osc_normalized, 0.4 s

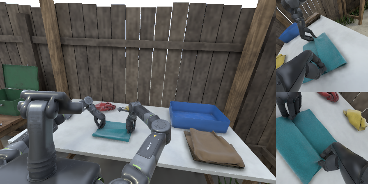R 637 -132 23, -41 0 -91, 87 31 -39, 0, tips 14 40 124, 22 51 126, 2 48 126, -13 48 122, -28 50 109. L 640 95 26, -13 0 -99, -2 100 0, 0, tips 10 -43 122, 21 -43 123, 5 -56 128, -13 -48 122, -28 -50 110. Base. Camera -146 -290 641, 93 11 -35, 13 -99 4

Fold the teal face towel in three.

[0.029, 0.006, 0.006, 0.000, 0.000, 0.000, -0.02, -0.015, -0.299, 0.064, 0.005, 0.248, 0.029, 0.004, 0.208, 0.010, 0.011, 0.128, -0.008, 0.010, 0.139, -0.010, 0.010, 0.034, 0.003, 0.000, 0.000, 0.000, -0.02, -0.013, 0.249, 0.040, 0.005, -0.231, 0.015, 0.000, -0.194, -0.001, 0.001, -0.148, -0.006, 0.004, -0.144, -0.005, 0.000, 0.000, 0.000]
